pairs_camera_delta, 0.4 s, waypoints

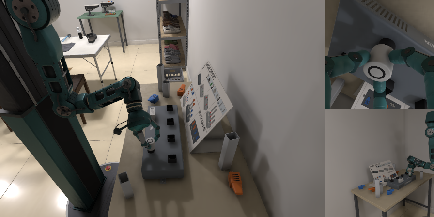R -56 140 752, 31 82 48, 2 -51 86, 32, tips 0 -23 151, 20 11 151, -23 13 151. Base. Camera 689, -6 -78 -62

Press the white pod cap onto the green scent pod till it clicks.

position x=+0 y=+8 z=+7 grip=-15 thumb thumb_x=+0 thumb_y=+33 thumb_z=-20 index index_x=-36 index_y=-16 index_z=-26 middle middle_x=+42 middle_y=-28 middle_z=-38 | base forward=+0 left=+0 turn_left=+0.0
